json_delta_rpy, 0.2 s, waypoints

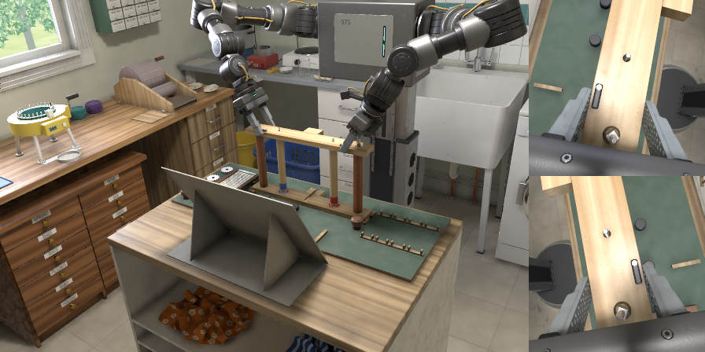R 512 -149 246, 0 50 -86, 100 1 0, 56. L 508 148 246, 1 -50 -87, -100 -1 0, 56. Base. Camera 1664 754 826, -69 -56 -46, -59 80 -8

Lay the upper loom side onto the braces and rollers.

{"right": {"position": {"x": -0.6, "y": 0.7, "z": -1.6}, "rotation": {"roll": 0.5, "pitch": 0.1, "yaw": 0.1}, "grip": 0.42}, "left": {"position": {"x": -0.2, "y": -0.4, "z": -0.9}, "rotation": {"roll": -0.6, "pitch": -0.1, "yaw": 0.0}, "grip": 0.42}}
